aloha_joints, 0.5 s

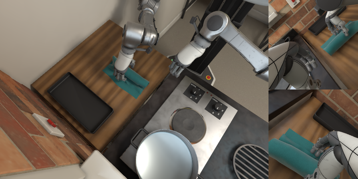R joints 15 25 -17 110 17 -95 36, 569 -296 908, -23 4 -97, 96 -15 -24, 58, tips 13 14 134, 25 88 135, 7 88 135, -12 88 131. L joints 56 22 -82 124 20 -95 88, 472 -87 997, -1 0 -100, -95 32 1, 30, tips 15 -27 134, 25 -74 135, 6 -74 135, -11 -75 132. Torso joints 854. Base. Camera 891 -66 1620, -33 -20 -92, -52 85 0
[0.984, 0.378, -1.436, 2.160, 0.344, -1.664, 1.539, 0.29, 0.015, -0.027, 0.134, 0.025, -0.074, 0.135, 0.006, -0.074, 0.135, -0.011, -0.075, 0.132, 0.256, 0.444, -0.303, 1.925, 0.289, -1.656, 0.627, 0.56, 0.013, 0.014, 0.134, 0.025, 0.088, 0.135, 0.007, 0.088, 0.135, -0.012, 0.088, 0.131, 0.854, 0.000, 0.000, 0.000]

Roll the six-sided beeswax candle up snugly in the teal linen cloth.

[0.985, 0.379, -1.434, 2.154, 0.348, -1.658, 1.536, 0.29, 0.015, -0.026, 0.134, 0.025, -0.074, 0.135, 0.006, -0.074, 0.135, -0.011, -0.075, 0.132, -0.137, 0.346, -0.362, 1.939, -0.474, -0.794, 0.854, 0.55, 0.012, 0.014, 0.134, 0.025, 0.087, 0.135, 0.007, 0.088, 0.135, -0.012, 0.087, 0.131, 0.853, 0.000, 0.000, 0.000]
